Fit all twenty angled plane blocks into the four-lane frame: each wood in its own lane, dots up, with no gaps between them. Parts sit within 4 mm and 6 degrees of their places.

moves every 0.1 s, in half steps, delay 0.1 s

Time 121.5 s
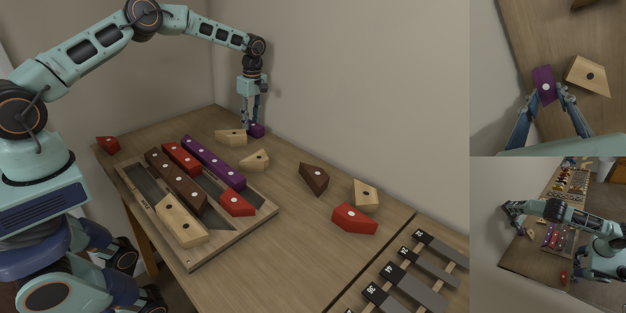C535 R510622479498600502425499434039e439525438

R501470498500498500500
R501448485500488500500
R501434470500474500500
R501436447499456502500e489448477
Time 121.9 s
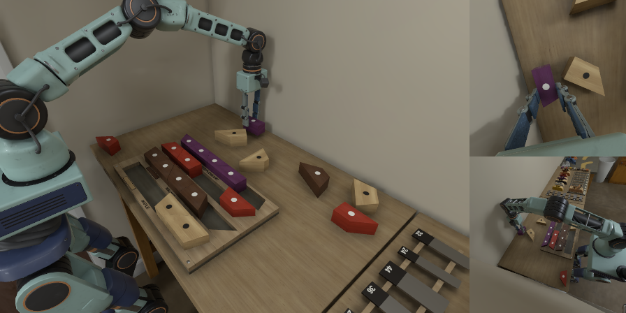C535 R510616478498600502428500431039e438521436

R501450429497438501500e492446470
R501472419498428504500e499450460
R503488410498424504500
R502498408498422504500
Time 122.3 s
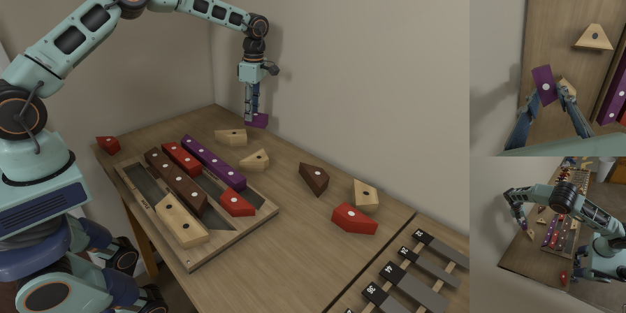C535 R511606465497600501463499407039e437509430

R500500411498422504500
R500498411500420504500
R501498410500422504500
R501500410500422504500
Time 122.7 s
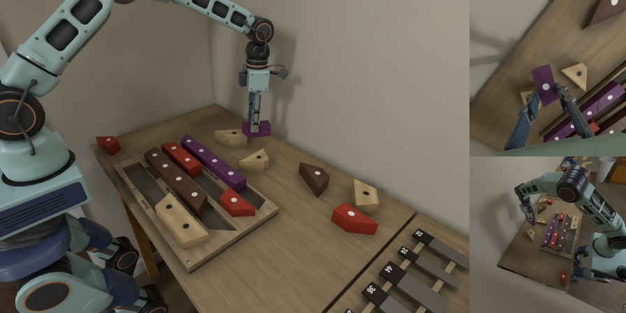C535 R511605445495600499521500402039e438501419

R501500410500420504500
R502498412500422504500
R502498412502424505500
R500498411502424505500
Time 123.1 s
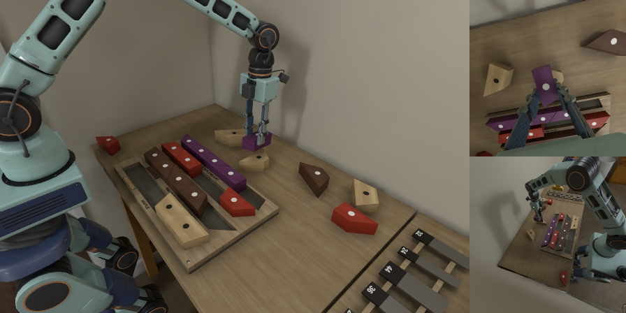C535 R511605425493600496572502431039e440495407

R501500410502422505500
R501500410502422505500
R501500410502422505500
R500498411504422506500
